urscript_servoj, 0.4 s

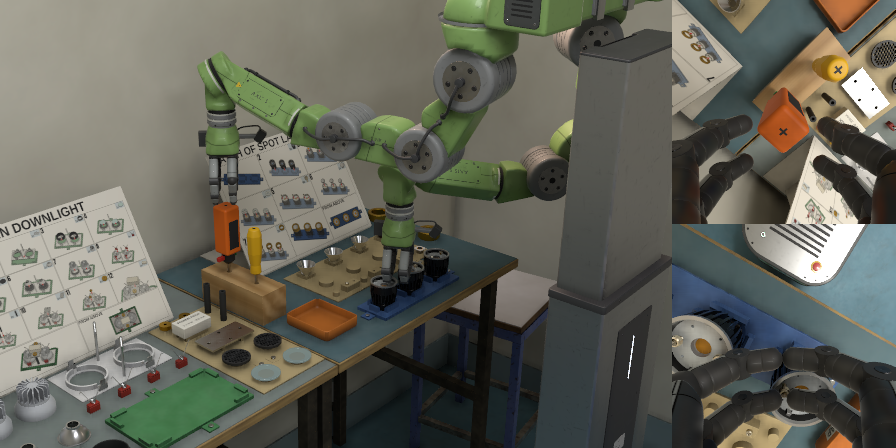R joints -47 -20 51 69 137 124 64, 332 71 66, 0 0 -100, -50 87 0, 0, tips 18 -8 130, 18 7 130, -18 9 131, -18 -10 131. L joints 10 28 51 30 55 -141 -1, 626 293 257, 0 0 -100, -71 71 0, 52, tips 18 34 147, 18 -34 147, -18 -34 146, -18 34 147. Torso joints 800. Base. Camera -807 1560 995, 61 -69 -39, -75 -66 0
servoj([-0.8212, -0.3505, 0.8935, 1.1983, 2.3847, 2.1649, 1.1172]) # right
rq_move(255) # right
set_thumb([0.018, -0.008, 0.130]) # right
set_index([0.018, 0.007, 0.130]) # right
set_middle([-0.018, 0.009, 0.131]) # right
set_ring([-0.018, -0.010, 0.131]) # right
servoj([0.1739, 0.4930, 0.8968, 0.5200, 0.9527, -2.4546, -0.0096]) # left
rq_move(150) # left
set_thumb([0.018, 0.034, 0.147]) # left
set_index([0.018, -0.034, 0.147]) # left
set_middle([-0.018, -0.034, 0.146]) # left
set_ring([-0.018, 0.034, 0.147]) # left
set_torso([0.800])
set_base([0.000, 0.000, 0.0000])

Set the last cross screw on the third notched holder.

rq_move(228) # right
set_thumb([0.018, -0.015, 0.131]) # right
set_index([0.018, 0.015, 0.131]) # right
set_middle([-0.018, 0.014, 0.131]) # right
set_ring([-0.018, -0.015, 0.131]) # right
rq_move(149) # left
set_index([0.018, -0.035, 0.147]) # left
set_middle([-0.018, -0.035, 0.147]) # left
